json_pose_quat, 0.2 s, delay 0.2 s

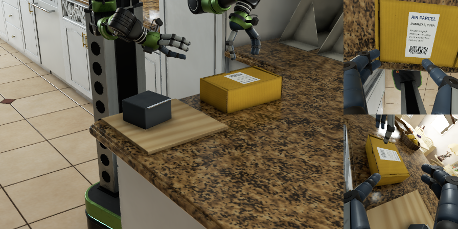R 482 -223 1116, 78 54 -31, 59 -50 63, 79, tips 0 -49 145, 12 47 147, -12 48 147. L 591 -11 1078, 20 -4 -98, -29 -96 -2, 81, tips 0 51 146, 12 -47 147, -12 -47 147. Base. Camera 1658 -1564 1651, -62 67 -40, 74 67 -2
{"right": {"position": [0.482, -0.223, 1.116], "rotation": [0.036, 0.636, 0.500, 0.586], "gripper": 0.079, "thumb": [0.000, -0.049, 0.145], "index": [0.012, 0.047, 0.147], "middle": [-0.012, 0.048, 0.147]}, "left": {"position": [0.591, -0.011, 1.078], "rotation": [0.004, 0.984, -0.145, 0.102], "gripper": 0.081, "thumb": [0.000, 0.051, 0.146], "index": [0.012, -0.047, 0.147], "middle": [-0.012, -0.047, 0.147]}, "base": [0.000, 0.000, 0.000]}

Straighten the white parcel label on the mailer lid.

{"right": {"position": [0.475, -0.245, 1.136], "rotation": [0.110, 0.700, 0.477, 0.521], "gripper": 0.080, "index": [0.012, 0.048, 0.147]}, "left": {"position": [0.592, 0.060, 1.127], "rotation": [0.030, 0.966, -0.147, 0.212], "gripper": 0.080, "thumb": [0.000, 0.050, 0.146], "index": [0.012, -0.048, 0.147], "middle": [-0.012, -0.048, 0.147]}}
